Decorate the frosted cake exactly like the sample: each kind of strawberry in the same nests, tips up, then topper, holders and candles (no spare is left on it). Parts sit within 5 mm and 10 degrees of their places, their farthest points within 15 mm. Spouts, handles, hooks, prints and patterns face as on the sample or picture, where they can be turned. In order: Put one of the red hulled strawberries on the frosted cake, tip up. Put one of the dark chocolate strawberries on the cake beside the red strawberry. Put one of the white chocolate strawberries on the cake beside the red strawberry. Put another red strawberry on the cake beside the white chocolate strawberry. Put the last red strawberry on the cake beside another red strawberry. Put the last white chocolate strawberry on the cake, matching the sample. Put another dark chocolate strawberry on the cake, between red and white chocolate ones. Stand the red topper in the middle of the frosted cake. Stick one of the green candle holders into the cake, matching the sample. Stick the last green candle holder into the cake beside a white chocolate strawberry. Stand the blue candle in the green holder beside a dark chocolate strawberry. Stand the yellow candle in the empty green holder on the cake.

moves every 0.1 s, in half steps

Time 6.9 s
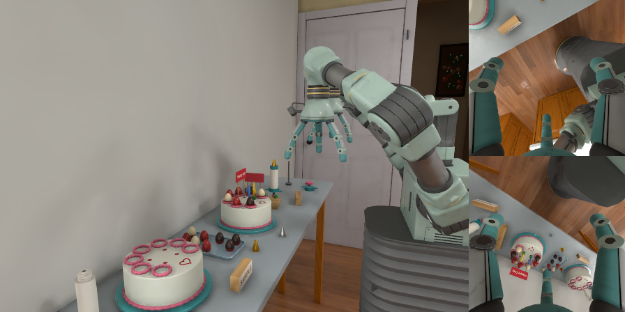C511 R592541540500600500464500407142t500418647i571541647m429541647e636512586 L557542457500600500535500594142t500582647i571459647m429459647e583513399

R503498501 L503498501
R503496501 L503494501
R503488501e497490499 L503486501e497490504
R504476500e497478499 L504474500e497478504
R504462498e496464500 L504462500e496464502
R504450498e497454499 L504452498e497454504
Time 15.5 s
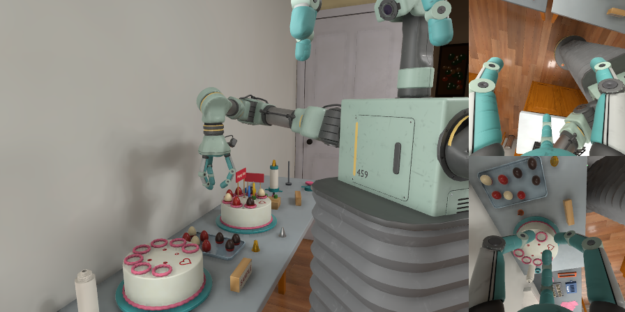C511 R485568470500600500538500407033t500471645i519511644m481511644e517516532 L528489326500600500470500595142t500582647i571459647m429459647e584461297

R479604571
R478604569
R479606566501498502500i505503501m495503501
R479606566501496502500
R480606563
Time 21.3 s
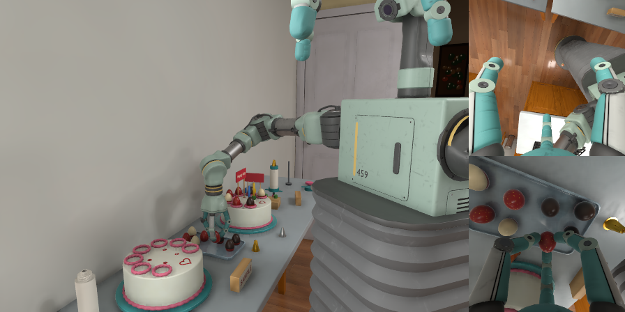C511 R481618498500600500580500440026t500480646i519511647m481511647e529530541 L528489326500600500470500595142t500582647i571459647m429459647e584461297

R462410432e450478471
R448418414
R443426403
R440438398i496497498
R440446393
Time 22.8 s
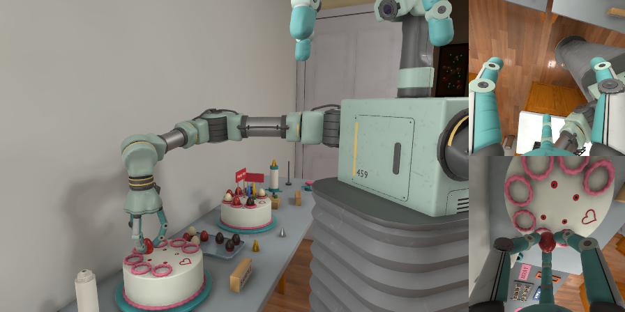C511 R441596431501600501580500440026t500480646i519510646m481511647e487524486 L528490326500600500470500595142t500582647i571459647m429459647e584461297

R479542461
R492534484
R501526497
R502520504
R504512503
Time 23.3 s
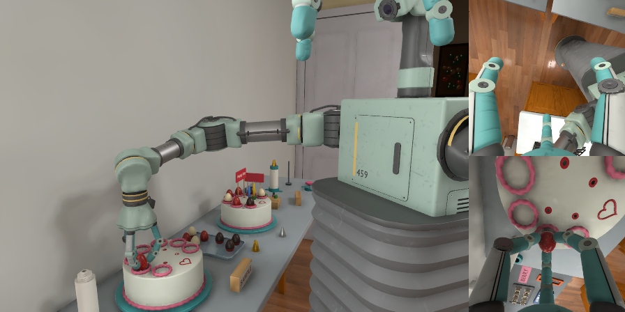C511 R439603427501600500580500440026t500480646i519510646m481510646e485529479 L528489326500600500470500595142t500582647i571459647m429459647e585461296

hold
hold
hold
hold
hold
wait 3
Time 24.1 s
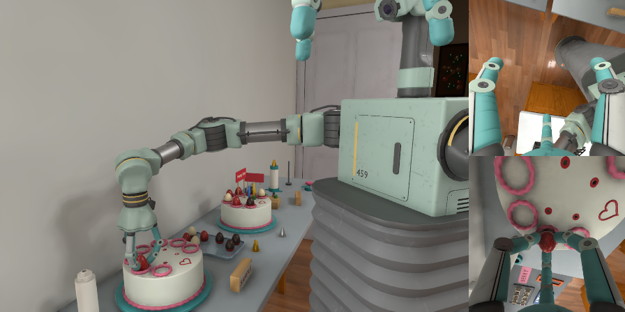C511 R439603427500600500580500440026t500480646i519510646m481510646e485530479 L528489326500600500470500595142t500582647i571459647m429459647e584461296

R502498504
hold
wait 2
R503496501t500503499m504498498
R503492501t500501500i499499500m501499500
R503482501t500499500i501500500m499500500
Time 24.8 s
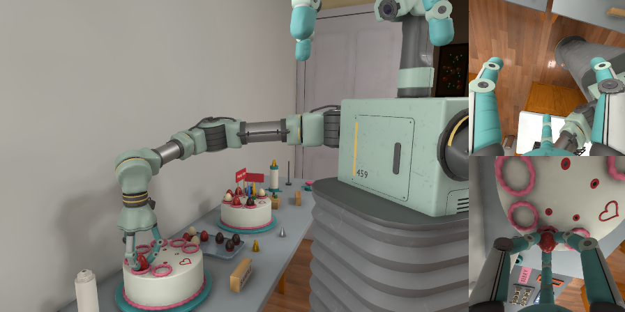C511 R439603428500600500580500440026t500479646i519510646m481511647e485530479 L528489326500600500470500595142t500582647i571459647m429459647e584461296

R505468502t500498500i502501500m498501500
R512450512t500497500i503502500m497502500
R525438528t500496500i504502500m496502500
R547442555t500490500i508505500m492505500e518460567
R567460581t500491500i507505500e534468599
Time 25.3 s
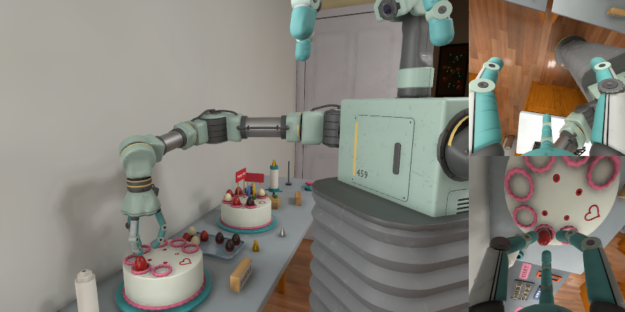C511 R441595430500600500580500440035t500475646i522512647m477512647e487523486 L528490326500600500470500595142t500582647i571459647m429459647e585461296

R582484598
R587504604t500497500
R587516604m499501500
R585522603
R586530600
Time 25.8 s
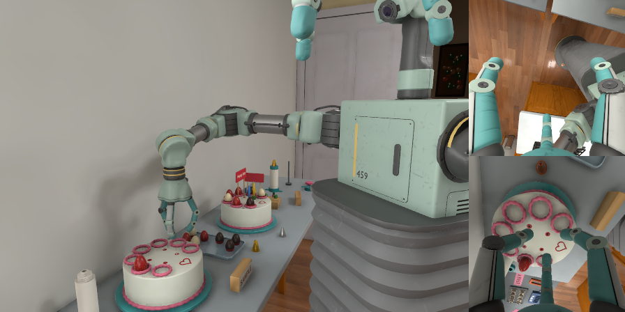C511 R460594454500600500580500440050t500467647i529517647m471516647e498522512 L528489326500600500470500595142t500582647i571459647m429459647e585461297

R585532599
R584536597
R582540598
R581544596
R581546596
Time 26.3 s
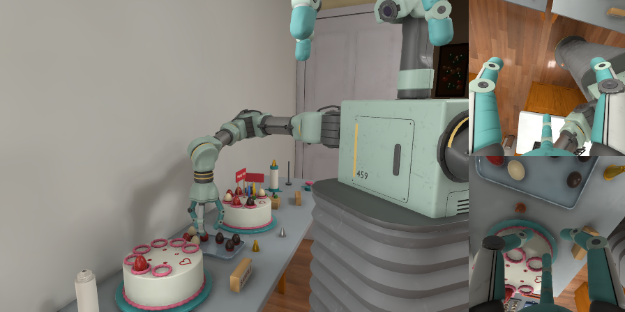C511 R478603476500600500580500440050t500466647i529517647m471517647e517527532 L528489326500600500470500595142t500582647i571459647m429459647e584461297

R580550594
R578552589
R567548576
R552542559
R531534536
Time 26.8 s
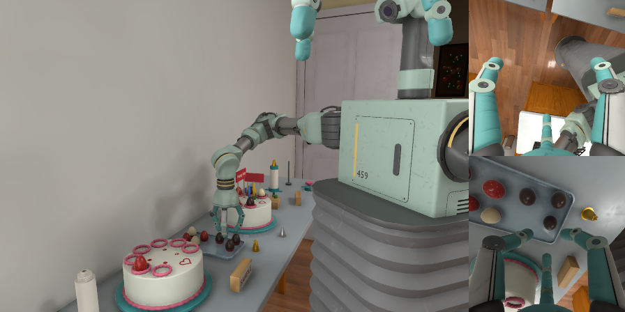C511 R493614494500600500580500440050t500466647i529517647m471517647e535529544 L528489326500600500470500595142t500582647i571459647m429459647e584461297

R516526514
R505514502
hold
R502498499
hold
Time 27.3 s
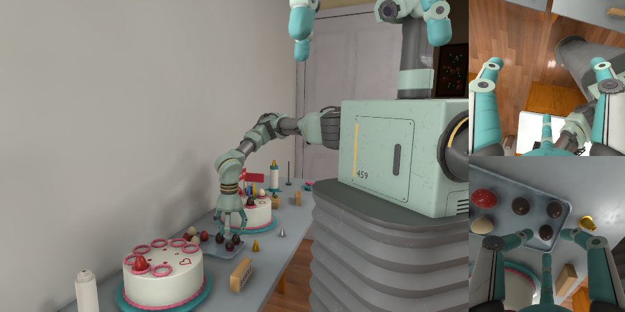C511 R495618497500600500580500440050t500466647i529517647m471517647e537530545 L528490326500600500470500595142t500582647i571459647m429459647e584461297

hold
hold
hold
R501496497
R500496496
hold
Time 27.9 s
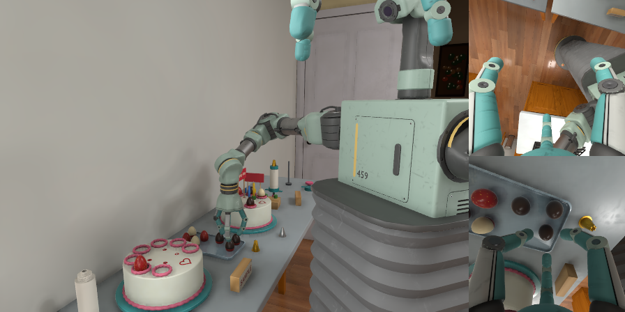C511 R495618496500600500580500440050t500466647i529517647m471517647e537530545 L528489326500600500470500595142t500582647i571459647m429459647e584461297

hold
hold
R502516499t500504500i496498500m504498500
R501536497t500505500i496497500m505497500e477502489
R501550497t500505500i496497500
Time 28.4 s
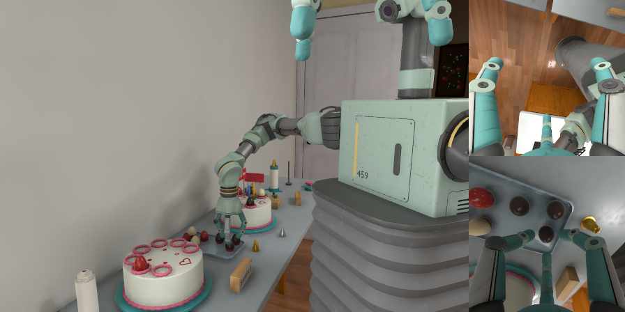C511 R495622496501600500580500440043t500470646i526515647m474515647e535530544 L528489326500600500470500595142t500582647i571459647m429459647e584461297

R501544497t500505500i496497500m505497500
R502530499t500505500i495498500m505497500
Rt500505500i495498500m505497500
Rt500505500i495498500m505497500
Rt500505500i496497500m505497500
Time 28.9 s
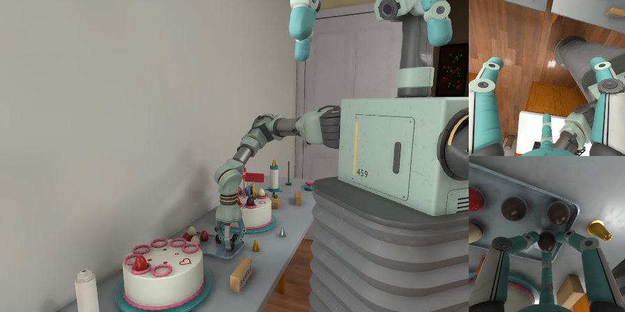C511 R494627496500600500580500440029t500478647i520512647m481511647e532531542 L528489326500600500470500595142t500582647i571459647m429459647e584461296

Rt500505500i496497500m505497500
Rt500501500i498498499m503499499
Rt500504498i494496497m506497497
hold
Ri494497497
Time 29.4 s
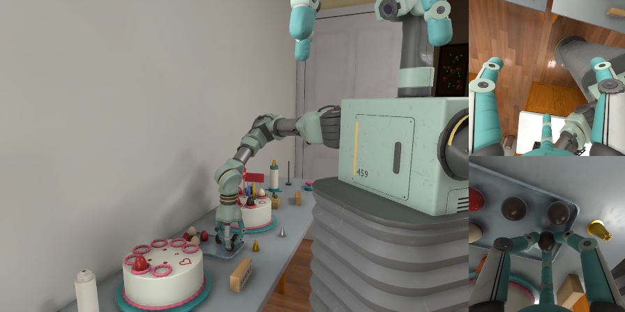C511 R494627496500600500580500440026t500479647i519511647m483510647e532531542 L528489326500600500470500595142t500582647i571459647m429459647e584461296

R502494499
R502486499
R501472497
R496452487
R487432473500502500500
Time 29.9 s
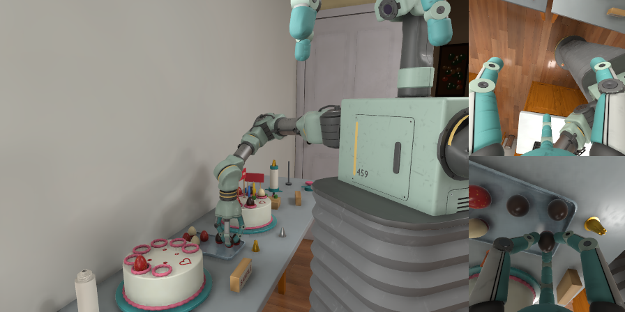C511 R494622495500600500580500440026t500479647i518511646m483510647e533530543 L528489326500600500470500595142t500582647i571459647m429459647e584461296

R472422447500504500500
R459422427500506500500
R450428409500506500500
R447436401500506500500e412486443
R443442399e405480431
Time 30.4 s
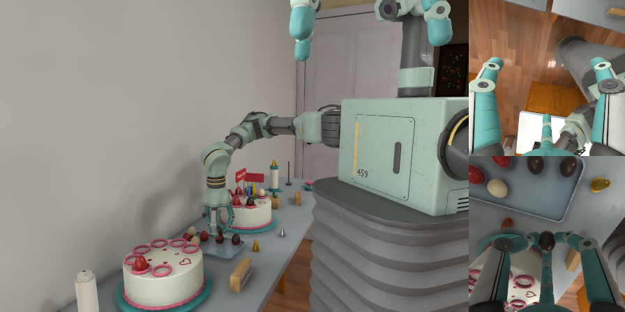C511 R484607478500600500577500436026t500479647i518511646m483510647e522528536 L528490326500600500470500595142t500582647i571459647m429459647e584461296

R442448397500504500500
R442452397500506500500
R443456394500506500500
R440462393500506500500m505496497
R439466392498504501500
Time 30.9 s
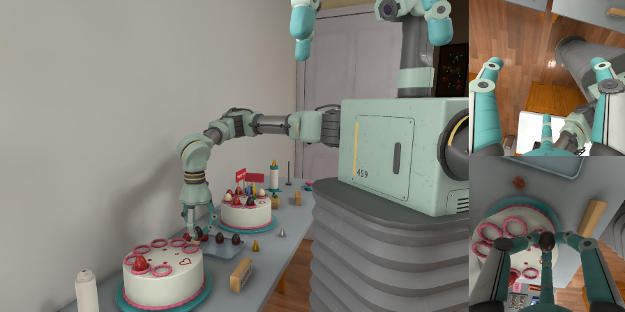C511 R470598455501600500575500433026t500479647i518511646m482510647e503524519 L528489326500600500470500595142t500582647i571459647m429459647e584461297

R439472392498506501500
R439478392
R439488392501506502500
R441500395501506502500
R451518410
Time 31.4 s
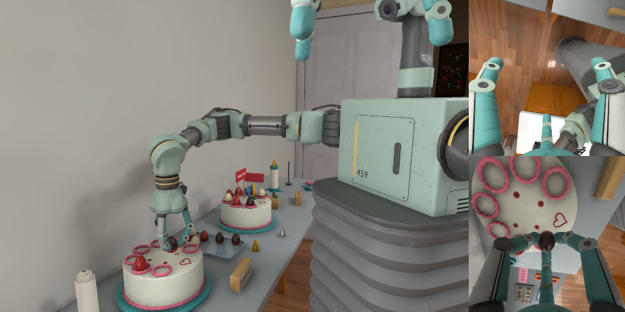C511 R457595431500600500572500430026t500478647i518511646m482509646e490523495 L528489326500600500470500595142t500582647i571459647m429459647e584461297

R465532435498504501500
R482536464
R494532487
R500526500
R502520504t500505498i496497498m505498498
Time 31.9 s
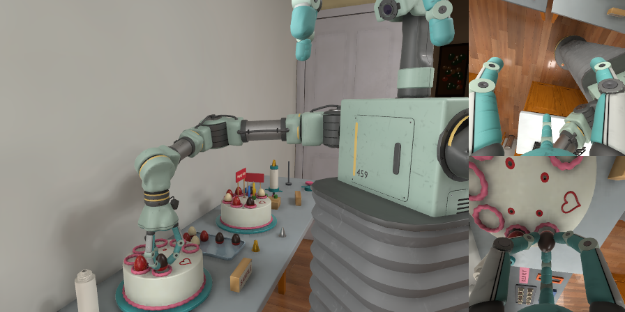C511 R453602424500600500571499429026t500478647i518511646m482509646e486528485 L528489326500600500470500595142t500582647i571459647m429459647e584461296

R503512501
hold
hold
hold
hold
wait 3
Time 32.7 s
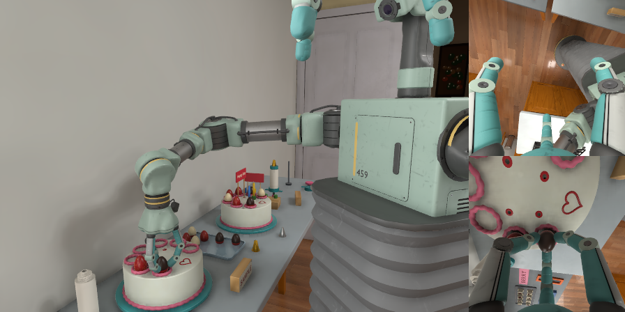C511 R453604424500600499571500429026t500479646i519511646m483510646e486530485 L528489326500600500470500595142t500582647i571459647m429459647e584461296

R502498504
hold
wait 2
R503494501t500503499i496498499m503497499
R503492501t500501500i499499500m501499500
R503482501t500499500i501500500m499500500
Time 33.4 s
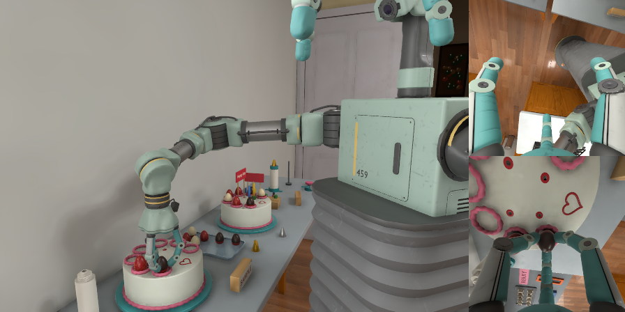C511 R453604425500600499571500429026t500478647i519511647m482510647e486529485 L528489326500600500470500595142t500582647i571459647m429459647e584461297

R504472503502502499500t500498500i502501500m498501500
R504452512502506499500t500497500i503502500m497502500
R507440528500512500500t500496500i504502500m496502500
R510442560500518500500t500490500i508505500m491506500
R515458589500520500500i507504500
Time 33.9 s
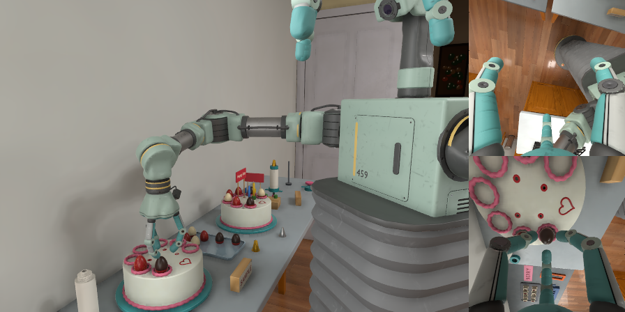C511 R453594429500600500567500425038t500473647i523514647m477513647e488524490 L528490326500600500470500595142t500582647i571459647m429459647e584461296

R518480614500524500500
R518500623500524500500m497502500
R519514624500526500500
R518524623500524500500e553508585
R520530622500526500500i501500500
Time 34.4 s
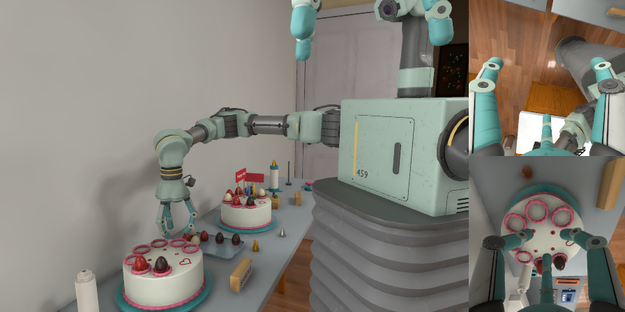C511 R457594455500600500552500414050t500467647i528516647m471517647e498524511 L528489326500600500470500595142t500582647i571459647m429459647e584461297

R519534620502526499500
R520538617502526499500
R518542616502524499500
R518544616500524500500
R518546614500524500500
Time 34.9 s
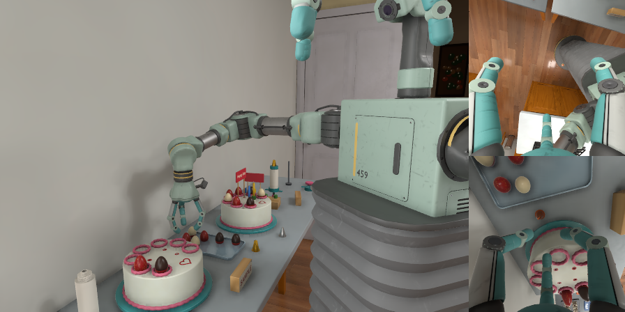C511 R460603481501600500534500406051t500467647i529516647m471517647e511527527 L528489326500600500470500595142t500582647i571459647m429459647e584461297

R519548611501524502500
R517550606501524502500
R515548589501522502500
R512542565500518500500
R509532536
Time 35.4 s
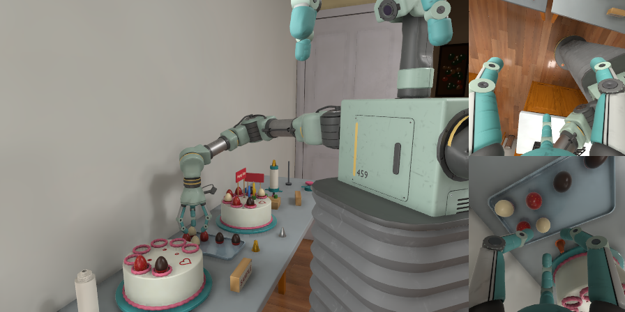C511 R463615503500600500518500402051t500467647i529516647m471517647e521531536 L528489326500600500470500595142t500582647i571459647m429459647e584461297

R505522515
R501512502
R502504499
hold
hold
hold
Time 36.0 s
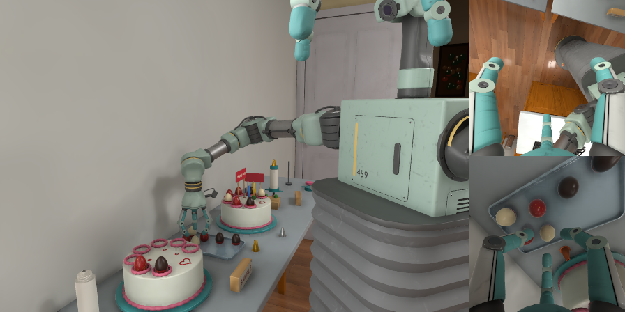C511 R464618505500600500516500401051t500467647i529516647m471517647e521532536 L528489326500600500470500595142t500582647i571459647m429459647e584461297

hold
R503496496
R502496495
hold
hold
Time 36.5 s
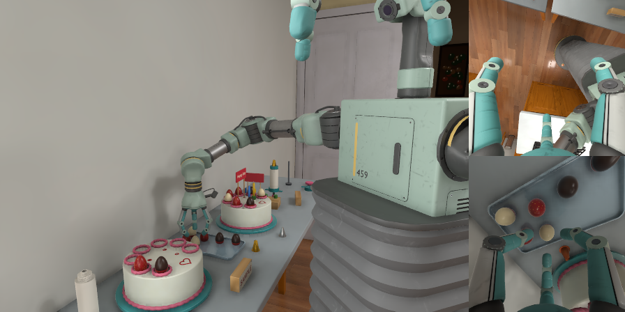C511 R463618504500600500516500401051t500467647i529516647m471517647e521532536 L528489326500600500470500595142t500582647i571459647m429459647e584461297

hold
R503514496t500504500i496498500m504497500
R503532496t500505500i495497500m505497500
R503546496t500505500
R501544497t500505500i495497500m505497500
R502528499t500505500i495497500m505497500
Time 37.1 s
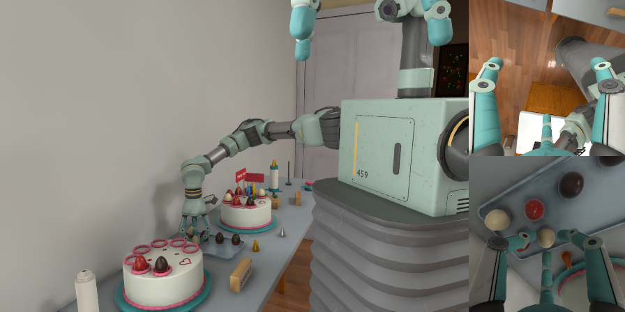C511 R463625504500600500516500401039t500472647i524514647m476514647e519535534 L528489326500600500470500595142t500582647i571459647m429459647e584461297

Rt500505500i495497500m505497500
Rt500505500i495497500m505497500
Rt500505500i495497500m505497500
Rt500505500i495497500m505497500
Rt500503499i496498498m504498498
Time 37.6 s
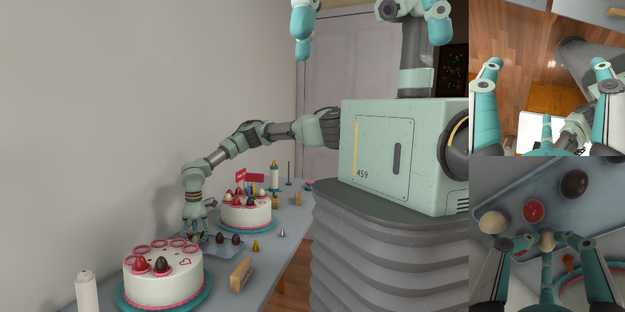C511 R463627504500600500516500401027t500478647i519511648m481511648e519535534 L528489326500600500470500595142t500582647i571459647m429459647e584461297

Rt500504497i493497496m507496496
hold
Rt500504498i494497497m506497497
hold
R504486498
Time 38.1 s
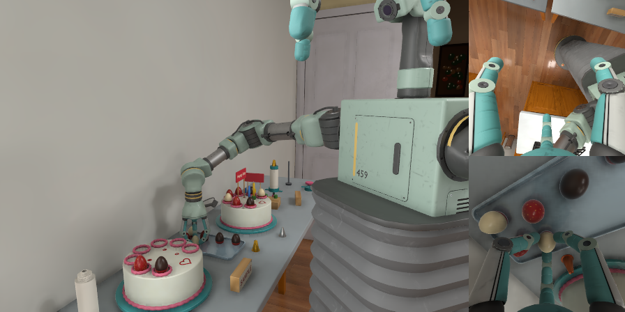C511 R463627504500600500516500401026t500478646i518510647m482510647e519535534 L528489326500600500470500595142t500582647i571459647m429459647e584461297

R501472497e495486498
R496448487500498500500
R488428470500494500500
R475416445500490500500
R464416424500488500500
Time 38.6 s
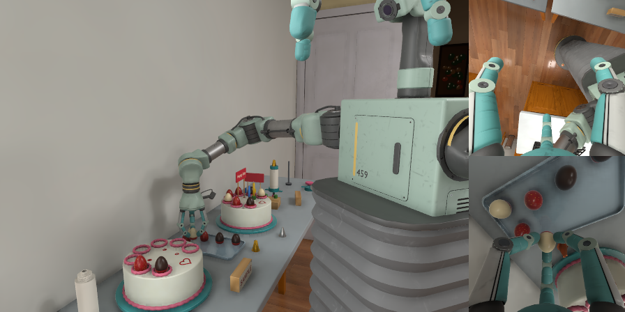C511 R461616500500600500519500402026t500478646i518510647m482510647e518531533 L528489326500600500470500595142t500582647i571459647m429459647e584461297

R456422406500488500500
R452430399502488499500
R448438396502488499500
R447444393500488500500m505496498
R446450391500488500500
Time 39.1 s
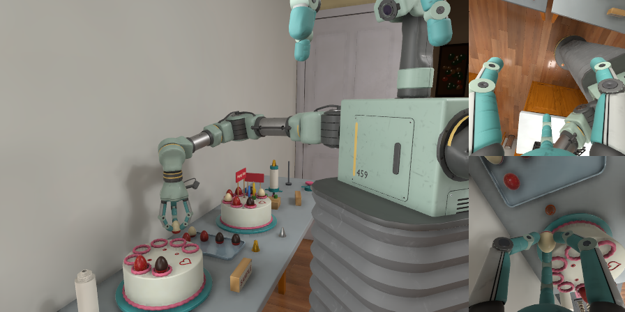C511 R450602478501600500528500404026t500478646i518510647m482510647e505527521 L528490326500600500470500595142t500582647i571459647m429459647e584461297

R448456390500488500500
R447462388501488502500
R446470386499488503500
R445480384499488503500
R447494388500488500500
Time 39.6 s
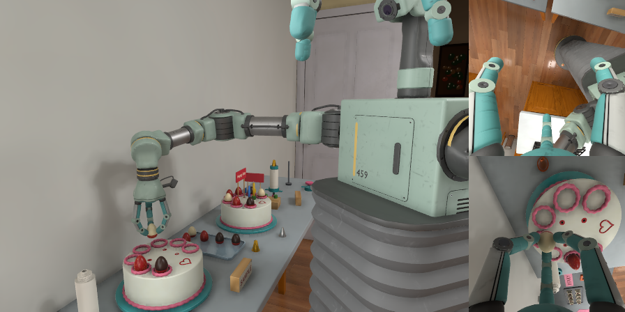C511 R438594454500600500537500407026t500478646i518510646m482510647e491524499 L528489326500600500470500595142t500582647i571459647m429459647e584461297

R456514406500490500500
R467532429500492500500
R483538461499494503500
R496534482
R501524497
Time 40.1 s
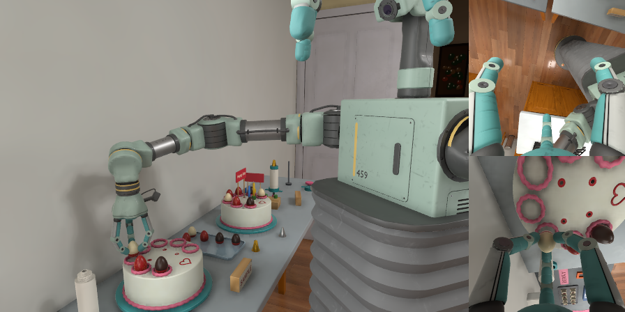C511 R430600439500600500542500409026t500478646i518510646m482510647e486529482 L528490326500600500470500595142t500582647i571459647m429459647e585461297

R504520503
R504512503
R503504501500500500500
hold
hold
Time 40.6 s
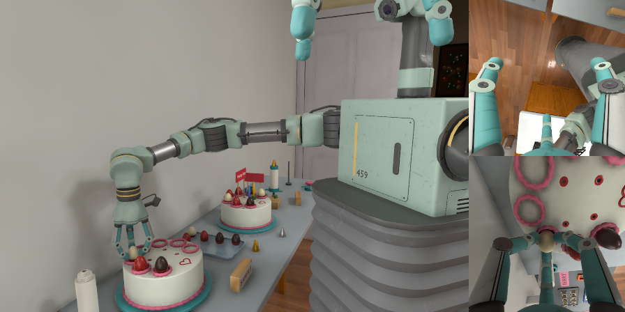C511 R430604439500600500542500409026t500478646i518510646m482510647e486531482 L528489326500600500470500595142t500582647i571459647m429459647e585461297

hold
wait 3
R504498503
Ri496497498m505496497
R504498503
hold
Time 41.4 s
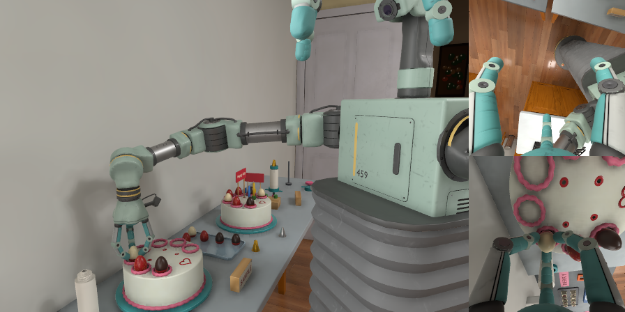C511 R431604439500600500542500409026t500478646i518510646m482510646e486531482 L528489326500600500470500595142t500582647i571459647m429459647e585461297

hold
R503496501t500502499i497499499m502498499
R503492501t500499500i499500500m500500501
R503482501t500498500i501501500m499501500
R504468503t500497500i503501500m498501500
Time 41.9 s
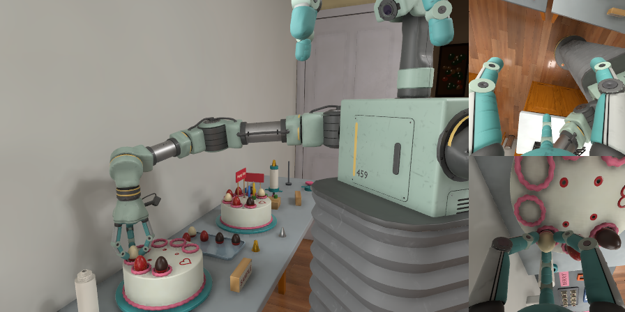C511 R431603439500600500542500409028t500477647i519510647m481510647e486530482 L528489326500600500470500595142t500582647i571459647m429459647e585461297

R507448514t500496500i504502500m497502500
R513436531t500493500i507504500m493504500
R526442565t500492500i508506500m491505500
R535462597m493505500
R542488620
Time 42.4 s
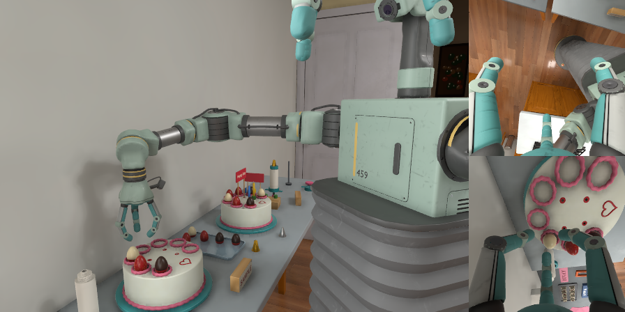C511 R434592449500600500542500409047t500468647i527516647m473515647e489523493 L528490326500600500470500595142t500582647i571459647m429459647e585461297

R543510628
R543524628e547506590
R544534624
R544538619
R543542617
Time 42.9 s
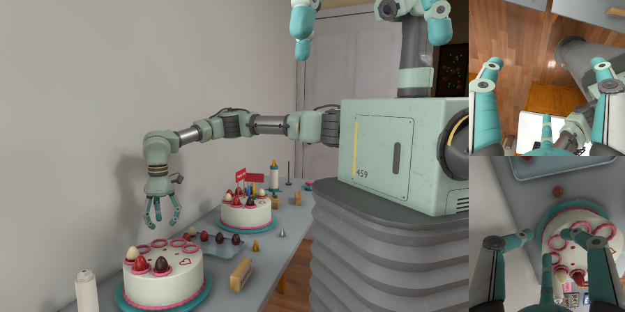C511 R442597476500600500542500409050t500467647i529517647m471517647e500524515 L528489326500600500470500595142t500582647i571459647m429459647e584461296

R543546617
R543550617
R542554615
R539556610
R533554593
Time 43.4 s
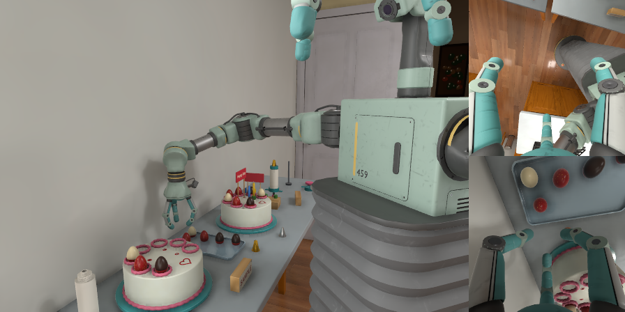C511 R451609502500600500542500409050t500467647i529517647m471517647e513529529 L528489326500600500470500595142t500582647i571459647m429459647e584461296

R527548572
R518536540
R509526518
R504512503
hold
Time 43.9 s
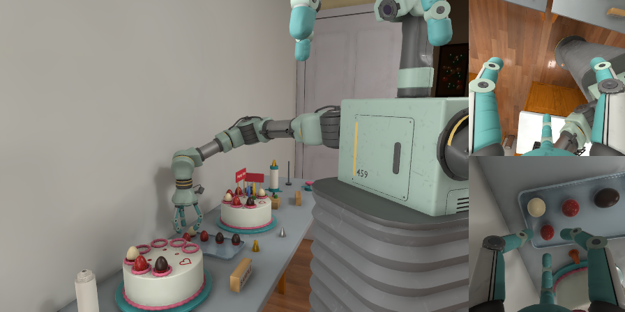C511 R454618512500600500542500409050t500467647i529517647m471517647e517532532 L528489326500600500470500595142t500582647i571459647m429459647e584461296

hold
hold
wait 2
R503496496
R502496495
hold
